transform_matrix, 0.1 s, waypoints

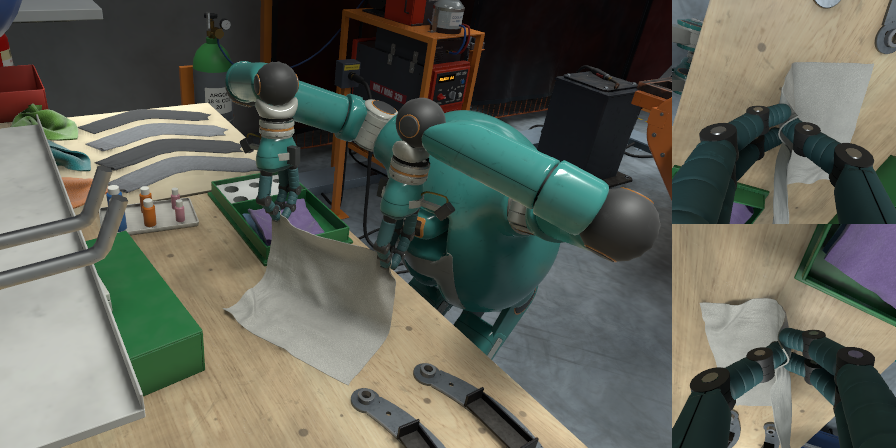R 481 -55 139, 5 13 -99, -94 -33 -8, 0, tips 0 -5 144, 12 4 146, -12 6 145. L 407 165 141, 10 -1 -99, 94 33 9, 0, tips 0 6 146, 12 -2 147, -12 -6 147. Base. Camera 978 697 654, -56 -66 -51, -79 61 7
right matrix: 0.334 -0.942 0.046 0.481 -0.937 -0.326 0.126 -0.055 -0.104 -0.085 -0.991 0.139; gripper: 0.000; thumb: 0.000 -0.005 0.144; index: 0.012 0.004 0.146; middle: -0.012 0.006 0.145
left matrix: -0.324 0.941 0.101 0.407 0.945 0.327 -0.014 0.165 -0.046 0.091 -0.995 0.141; gripper: 0.000; thumb: 0.000 0.006 0.146; index: 0.012 -0.002 0.147; middle: -0.012 -0.006 0.147
base: 0.000 0.000 0.000

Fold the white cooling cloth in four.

right matrix: 0.334 -0.942 0.032 0.475 -0.938 -0.328 0.112 -0.056 -0.095 -0.068 -0.993 0.131; thumb: 0.000 0.004 0.139; index: 0.012 -0.003 0.143; middle: -0.012 -0.002 0.142
left matrix: -0.324 0.942 0.085 0.401 0.945 0.327 -0.021 0.164 -0.047 0.073 -0.996 0.133; thumb: 0.000 -0.010 0.138; index: 0.012 0.010 0.141; middle: -0.012 0.005 0.141
